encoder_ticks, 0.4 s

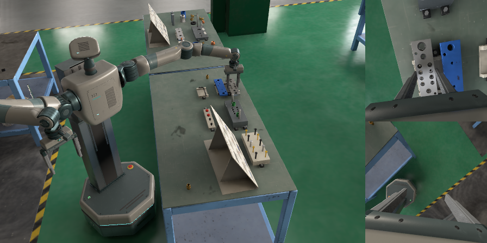R joints -8 120 23 118 -57 87 -144, 423 -426 310, 0 0 -100, 0 -100 0, 128. L joints 96 83 -110 45 -79 80 -80, 396 895 29, 0 0 -100, -66 -75 0, 58. Torso joints 681. Base. Camera 1548 -792 1360, -55 55 -63, 73 68 -5
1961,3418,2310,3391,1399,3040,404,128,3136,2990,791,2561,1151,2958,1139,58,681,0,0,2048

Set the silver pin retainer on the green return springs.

1963,3413,2307,3393,1395,3040,404,128,3282,3002,848,2640,1024,3110,1222,47,683,0,0,2048
